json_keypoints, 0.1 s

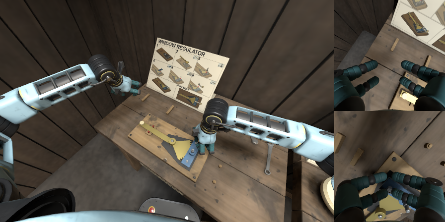R 391 -92 846, 0 0 -100, -96 -28 0, 7, tips 19 -12 109, 19 12 109, -19 12 109, -19 -10 108. L 561 267 946, 49 -4 -87, 6 -99 8, 40, tips 19 28 112, 19 -28 112, -19 -28 112, -19 28 112. Base. Camera 128 13 1370, 62 10 -77, 17 -99 0
{"right": {"points": [391.2, -92.1, 965.6, 404.6, -87.7, 845.6, 378.2, -95.3, 845.6], "thumb": [18.6, -11.7, 109.4], "index": [18.6, 11.9, 109.2], "middle": [-18.6, 11.6, 109.2], "ring": [-18.6, -10.4, 107.8]}, "left": {"points": [501.7, 272.0, 1050.0, 562.6, 237.0, 948.1, 559.0, 297.0, 943.2], "thumb": [18.6, 28.2, 112.5], "index": [18.6, -28.3, 112.5], "middle": [-18.6, -28.0, 112.3], "ring": [-18.6, 28.3, 112.5]}, "base": [0.0, 0.0, 0.000]}

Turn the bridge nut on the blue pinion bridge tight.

{"right": {"points": [388.4, -92.1, 969.2, 402.2, -91.4, 849.2, 375.0, -94.0, 849.1], "index": [18.6, 12.0, 109.3], "middle": [-18.6, 10.9, 110.2], "ring": [-18.6, -13.4, 113.8]}, "left": {"points": [502.4, 272.2, 1049.5, 563.2, 237.4, 947.6, 559.6, 297.2, 942.8], "thumb": [18.5, 29.1, 112.2], "index": [18.6, -28.2, 112.6], "middle": [-18.6, -28.6, 112.6], "ring": [-18.6, 28.5, 112.4]}, "base": [0.1, -0.1, 0.001]}
